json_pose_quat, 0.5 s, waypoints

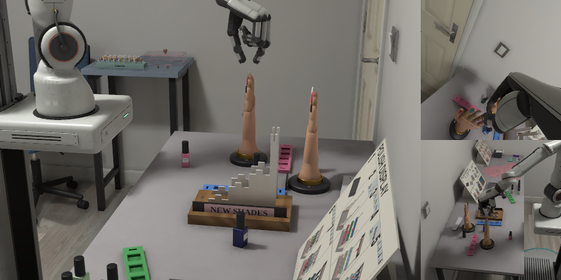R 519 216 309, 1 0 -100, 100 0 1, 7, tips 21 46 177, 22 86 179, 9 62 106, -14 57 94, -31 56 84. Base. Camera 693 -1384 627, -17 93 -33, 98 17 -1
{"arm": {"position": [0.519, 0.216, 0.309], "rotation": [0.003, 0.708, 0.706, 0.001], "gripper": 0.007, "thumb": [0.021, 0.046, 0.177], "index": [0.022, 0.086, 0.179], "middle": [0.009, 0.062, 0.106], "ring": [-0.014, 0.057, 0.094], "little": [-0.031, 0.056, 0.084]}, "base": [0.000, 0.000, 0.000]}

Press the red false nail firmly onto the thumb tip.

{"arm": {"position": [0.534, 0.273, 0.250], "rotation": [0.001, 0.707, 0.707, 0.005], "gripper": 0.005, "thumb": [0.021, 0.047, 0.177], "index": [0.022, 0.085, 0.178], "middle": [0.009, 0.061, 0.106], "ring": [-0.014, 0.056, 0.094], "little": [-0.030, 0.056, 0.084]}}
